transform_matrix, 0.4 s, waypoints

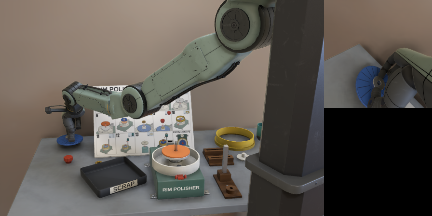R 841 184 34, 0 0 -100, 98 -22 0, 14, tips 23 33 128, 23 79 131, 8 54 76, -13 50 68. Base. Camera -481 570 643, 80 -50 -34, -53 -85 1
matrix: 0.217 0.976 0.000 0.841 0.976 -0.217 0.000 0.184 0.000 0.001 -1.000 0.034; gripper: 0.014; thumb: 0.023 0.033 0.128; index: 0.023 0.079 0.131; middle: 0.008 0.054 0.076; ring: -0.013 0.050 0.068
base: 0.000 0.000 0.000

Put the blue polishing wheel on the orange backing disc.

matrix: 0.216 0.976 0.001 0.841 0.976 -0.216 -0.001 0.185 -0.001 0.001 -1.000 0.042; gripper: 0.000; thumb: 0.024 0.042 0.125; index: 0.025 0.067 0.126; ring: -0.013 0.052 0.067
